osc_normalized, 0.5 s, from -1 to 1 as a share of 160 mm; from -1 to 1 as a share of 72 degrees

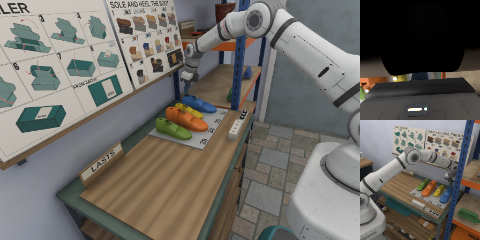R 792 -145 108, 25 7 -96, 25 -97 0, 0. Base. Camera 145 565 501, 61 -61 -51, -73 -68 -7

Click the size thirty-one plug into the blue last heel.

[-0.003, -0.001, -0.099, 0.000, 0.000, 0.000, 0.99, 0.000, 0.000, 0.000]
